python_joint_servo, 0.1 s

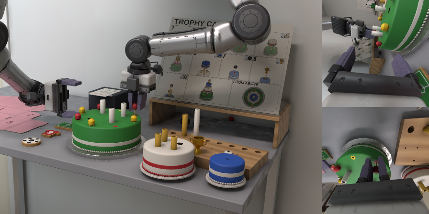R joints -33 22 -54 116 -19 -78 -81, 26 -78 119, 7 1 -100, -64 -77 -5, 17. L joints -3 21 -40 68 103 -96 -37, 148 96 110, -64 -77 0, 0 0 -100, 94. Torso joints 608. Base. Camera -1219 235 465, 92 -29 -26, -29 -96 4
right.servo_j([-0.584, 0.388, -0.948, 2.030, -0.326, -1.353, -1.409])
right.gripper.move(0.017)
left.servo_j([-0.044, 0.368, -0.706, 1.186, 1.799, -1.681, -0.644])
left.gripper.move(0.094)
torso.move(0.608)
base.move(0.000, 0.000, 0.000)

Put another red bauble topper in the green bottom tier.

right.servo_j([-0.583, 0.388, -0.948, 2.022, -0.325, -1.347, -1.407])
right.gripper.move(0.015)
